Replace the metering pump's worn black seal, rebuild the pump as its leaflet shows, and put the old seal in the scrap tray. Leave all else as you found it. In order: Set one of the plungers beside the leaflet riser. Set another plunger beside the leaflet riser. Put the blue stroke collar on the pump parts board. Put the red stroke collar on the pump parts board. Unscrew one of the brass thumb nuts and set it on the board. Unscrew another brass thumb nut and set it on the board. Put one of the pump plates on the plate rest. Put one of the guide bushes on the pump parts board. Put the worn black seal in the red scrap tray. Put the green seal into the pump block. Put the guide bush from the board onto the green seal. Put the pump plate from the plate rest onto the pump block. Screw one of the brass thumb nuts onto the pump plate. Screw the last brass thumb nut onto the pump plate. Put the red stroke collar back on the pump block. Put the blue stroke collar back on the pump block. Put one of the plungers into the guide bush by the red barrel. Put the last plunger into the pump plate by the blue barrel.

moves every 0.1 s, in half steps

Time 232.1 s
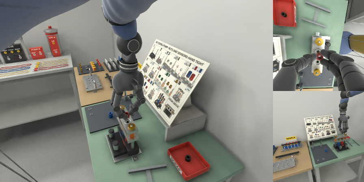C532 R489598367494600498408494461009t500484676i515514678m485516678e507478266

R500520498e506512501
hold
hold
hold
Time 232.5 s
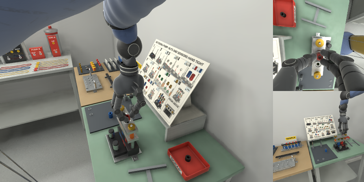C532 R489600367495600498408494461009t500484676i515514678m485516678e508479267

hold
hold
hold
R495498503
hold
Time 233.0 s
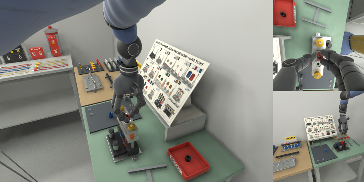C532 R489600367495600498408494461009t500484676i515514678m485516678e508479267

hold
hold
R498504500
R498512500
R498514500
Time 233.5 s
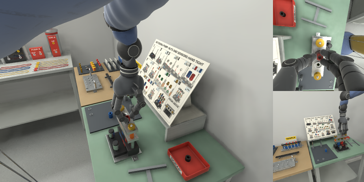C532 R489602367495600498408494461009t500484676i515514678m485516678e509480268

R498512500
R496506499
hold
hold
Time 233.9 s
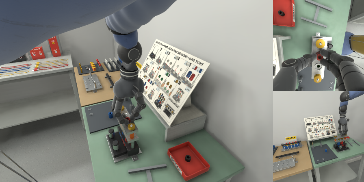C532 R489604367495600498408494461009t500484676i515514678m485516678e509481268

hold
Rt500505498i500498499m500496499
Rt500501500i500500501m500499500
Rt500498500i500502500m500501500
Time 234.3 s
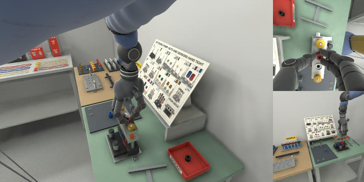C532 R489604367495600498408494461010t500483677i515514678m485516678e509481268

Rt500497500i500503500m500503500
Rt500497500i500505500m500504500
Rt500497500
Ri500503500
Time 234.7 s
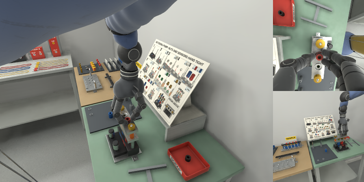C532 R489604367495600498408494461019t500479677i515519678m485520679e509481268

Ri500502500
hold
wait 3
R496478501t500497499i500503500m500503499
R495460505
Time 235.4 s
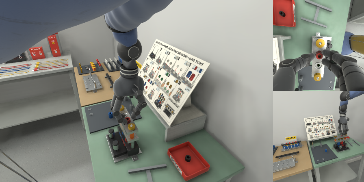C532 R489601367495600498408495461022t500477676i515521678m485522678e509480267

R487452518t500497500e491474507
R478452535e491468527
R466472557e500476557
R456496576e506484580
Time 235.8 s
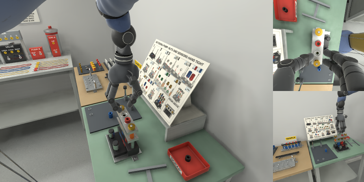C532 R484594377495600498408495461026t500475677i515523678m485523678e507474275

R451512583e508492595
R449516585e506496596
R447518584e504500596
R449518583e500506595
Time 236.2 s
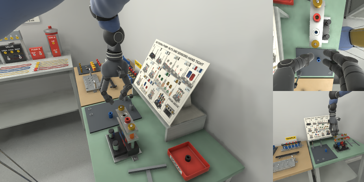C532 R473598395495600497408494461026t500475677i515523678m485523678e508471298

R452530579e500514593
R455542575e500524591
R461560564e504538584
R469574549e508550572
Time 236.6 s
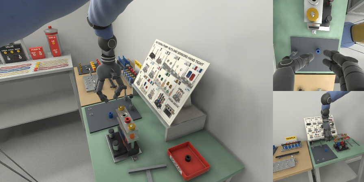C532 R464610411495600497408494461026t500475677i515523678m485523678e507475321

R480582533e513556553
R487582516e514558539
R493564505
R496542499
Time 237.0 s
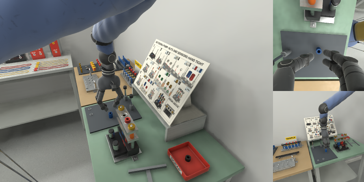C532 R462625415495600497408494461026t500475677i515523678m485523678e509485332

R498520498
hold
hold
hold
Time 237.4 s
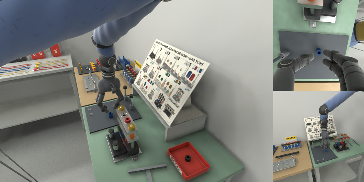C532 R462627415495600498408494461026t500475677i515523678m485523678e509488332

R496510499
R496520497
R498526498
R498528498t500504500i500496500m500497500
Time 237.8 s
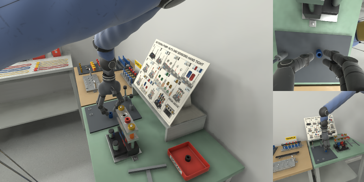C532 R462632414495600498408494461026t500475677i515523678m485523678e510491333

R496526499t500505500m500496500
R496518499t500505500i500495500e501512506
R496510499t500505500i500495500m500496500
Rt500505500i500495500m500496500
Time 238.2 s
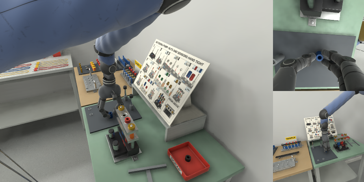C532 R462636414495600498408494461015t500481677i515518678m485519678e510493334

Rt500505500i500495500m500496500
Rt500500499i500501500m500496501
Rt500501499i500499499m500501500
Rt500505498i500496498m500498499
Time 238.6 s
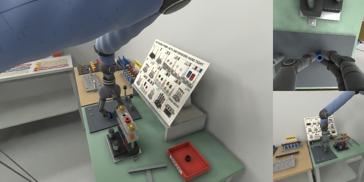C532 R462636414495600498408495461013t500482677i515517678m485516679e510493334

R498494500t500509497i500493498m500496498
R498480500
R498460500t500507498
R499436496i500493498
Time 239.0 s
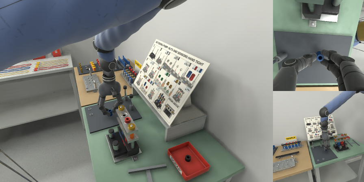C532 R462630414495600498408495461010t500484676i515517678m485516678e510491333

R504418490e492450466
R510410479i500492497m500495498e492444452
R517410471t500508497e494450438
R526416458i500491497m500494498e497458424
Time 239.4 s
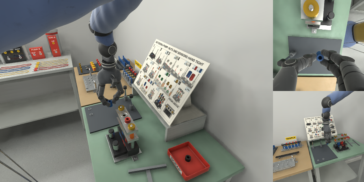C532 R466611408495600499408495461009t500484676i515516678m485515677e508479322

R532424447t500509496e499464415
R535434437m500495498e500474409
R540444434e500482405
R543448430e497486402
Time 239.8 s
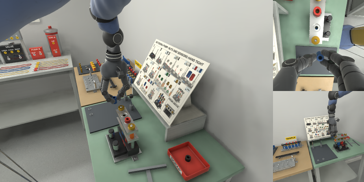C532 R473599396495600499408495461009t500485676i515516678m485515677e508472301

R541448430e494490404
R538458433e495496412
R535472441e497502426
R526502456e502514452
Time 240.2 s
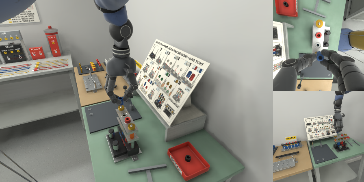C532 R483590380495600499408495461009t500485676i515516678m485515677e507470281

R517528471
R509538485
R501532496
R496516499
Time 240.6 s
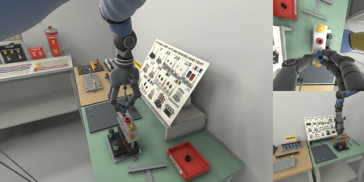C532 R485598377495600498408494461009t500485676i515517678m485515677e508475278

hold
R496498499
R496498499
hold
hold
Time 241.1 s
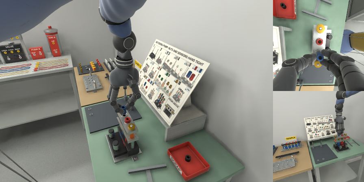C532 R485598377495600498408494461009t500485676i515517678m485515677e509475278

R498506502
R498514502
R498516502
R498512500
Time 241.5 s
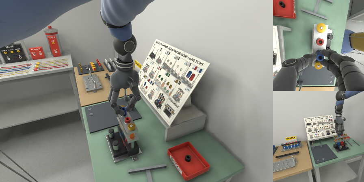C532 R485601377495600498408494461009t500485676i515517678m485515677e509477280

R496506499t500508497i500490496
hold
hold
hold
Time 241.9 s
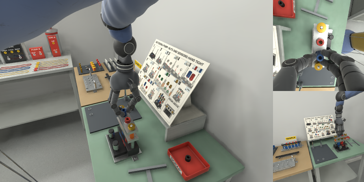C532 R485602377495600498408494461009t500485676i515516678m485515677e510478280

Rt500504498i500495498m500498499
Rt500501500i500500501m500500501
Rt500499500i500502500m500502500
Rt500497500i500503500m500503500
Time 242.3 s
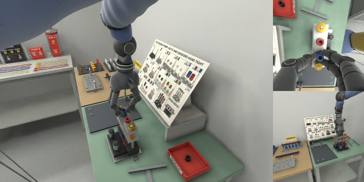C532 R485602377495600498408494461012t500483677i515518679m485516677e510478280

Rt500496500i500503500m500504500
Ri500502500
Ri500502500m500502500
Rt500498500i500501500
Rm500501500
hold
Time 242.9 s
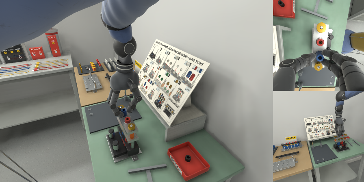C532 R485602377495600498408494461020t500478677i515521678m485520677e510478280

hold
R498480502t500497500i500503500m500504501e495490493
R497462506e492480490
R499452518e491478503
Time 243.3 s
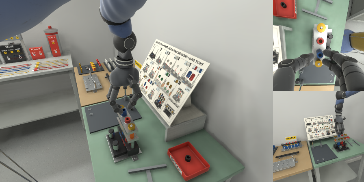C532 R485597378495600498408495461025t500476677i515523678m485523678e508475279

R500456533500498500500e493480519
R502476557e498486548
R505498578e503494574
R505516588e505504586
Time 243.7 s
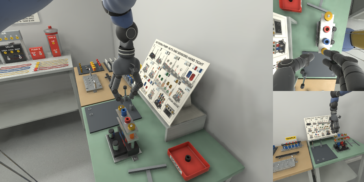C532 R486594392495600498408494460026t500475677i515524678m485523678e507471290

R505524590500500498500e505510588
R505526588e503514588
R507524590e501516585
R507524590e498518585
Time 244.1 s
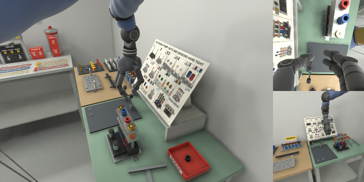C532 R488600412495600497408494460026t500475677i515524678m485523678e507473311

R505524588
R504524580
R503524567
R501526541
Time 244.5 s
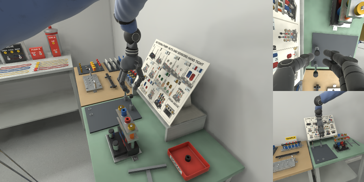C532 R490606429495600497408494460026t500475677i515524678m485523678e506477329

R499526518
R497514504
R498502500
hold
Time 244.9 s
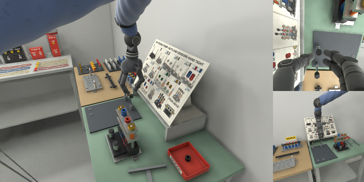C532 R490609430495600498408495460026t500475677i515524678m485523678e506479332

hold
R498514500500502498500
R498530498t500504500i500495500m500495500e505518507
R498534498t500505500i500494500
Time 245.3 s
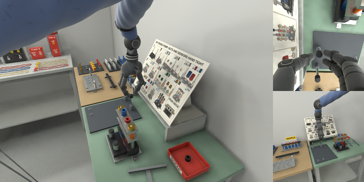C532 R490614430496600498408496461022t500477677i515522678m485521678e507481333

R496528499t500505500i500494500m500494500
R496516499t500505500i500494500m500494500
Rt500505500i500494500m500494500
Rt500505500i500494500m500494500
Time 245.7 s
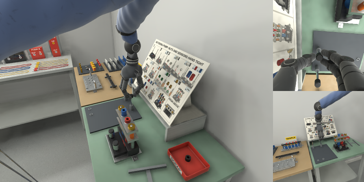C532 R490617430496600498408496461012t500482677i515516679m485516679e507483333

Rt500502499i500497499m500498499
Rt500506497i500495497m500496497
Rt500510495i500493496m500493496
R498494502
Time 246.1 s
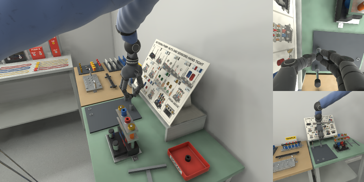C532 R490617430496600498408496461010t500483676i515515678m485515678e507483333

R498478500t500510496i500492497m500493498
R496456499
R496434499
R496416497e487456482
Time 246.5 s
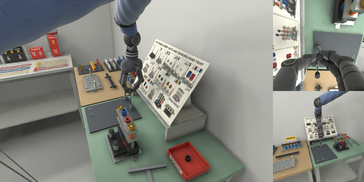C532 R490607430496600499408496461009t500483676i515515678m485515678e506479331

R496406485e485446469
R495406469e487450455
R497418445e495462434
R497434424e502470419
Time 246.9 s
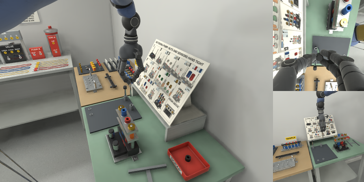C532 R490588420497600499408496461009t500483676i515515678m485515678e504468319

R497450412e503480409
R496460406e504488405
R494464404e503494403
R494464404e499494402
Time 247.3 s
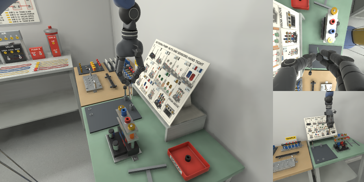C532 R490579399496600499408496461009t500483676i515515678m485515678e504464298

R495466402e497498400
R497466402e493502399
R496468404e491506401
R495470410e490510407
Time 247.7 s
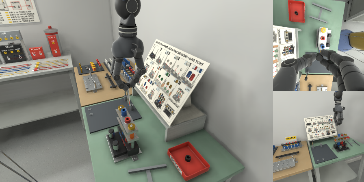C532 R490572378496600499408496461009t500483676i515515678m485515678e502463274

R495484426e493514426
R495504444
R497520469
R498528487
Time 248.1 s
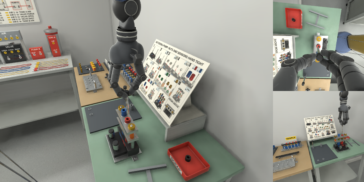C532 R489574367496600499408496461009t500483676i515515678m485515678e501467262

R496520497
hold
hold
hold
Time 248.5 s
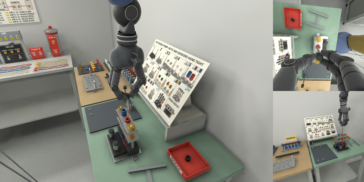C532 R489576367496600498408496461009t500483676i515515678m485515678e502468262

hold
hold
R496508499504500501500
R494516497506500503500
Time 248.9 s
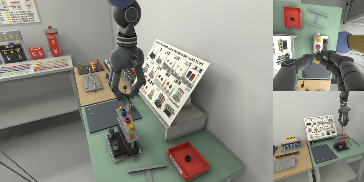C532 R489578367496600500408496461009t500483676i515515678m485515678e502469261

R497518495
R496514497502500502500
R496508501
hold
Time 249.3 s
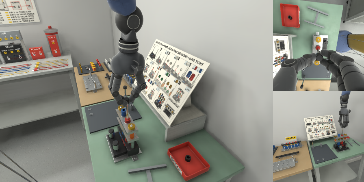C532 R489581367494600501408495461009t500483676i515515678m485515678e503473260

hold
hold
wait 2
R496516499e505508497
R496536499e510518502
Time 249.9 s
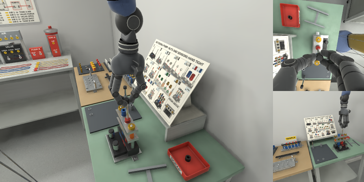C532 R489583367494600501408495461009t500483676i515515678m485515678e504473260

R496548499e513524504
R498554500e513528504
R496554501e513528504
R496550499
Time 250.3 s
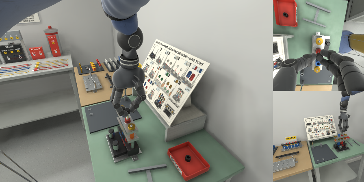C532 R489595367494600501408494461009t500483676i515515678m485515678e506478263

R496538499
R496524499
R496510499
hold
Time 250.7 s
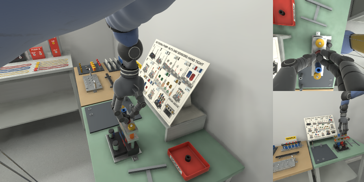C532 R489601367494600501408495461009t500483676i515515678m485515678e508481264

hold
hold
Rt500507497i500495498m500494498
Rt500502499i500498499m500498499
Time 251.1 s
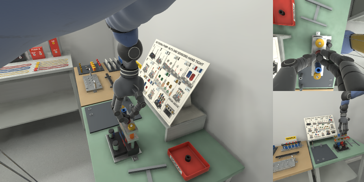C532 R489601367494600501408495461010t500483676i515515678m485515678e508481264

Rt500499500i500501500m500501500
Rt500498500i500502500m500502500
Rt500497500i500504500m500504500
Rt500497500m500504500
Ri500503500
